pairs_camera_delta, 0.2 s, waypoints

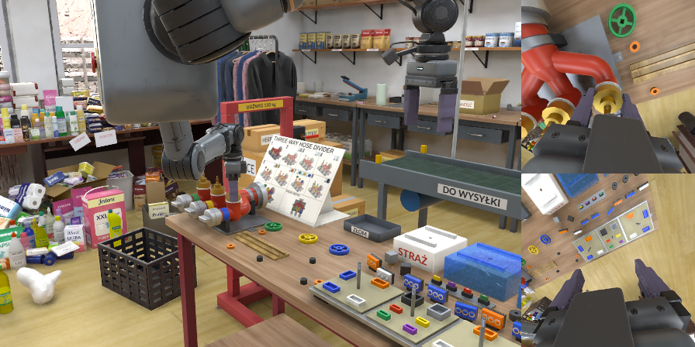R 336 -103 972, 2 97 25, 34 23 -91, 94. L -92 73 1623, 2 97 25, 10 25 -96, 49. Base. Camera 606, -2 -97 -25

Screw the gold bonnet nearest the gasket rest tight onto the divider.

R: position x=+0 y=+0 z=+0 | L: position x=-1 y=-1 z=+0 rotation rx=+0.1 ry=+5.2 rz=+1.4 grip=-10 | base forward=+0 left=+0 turn_left=+0.0
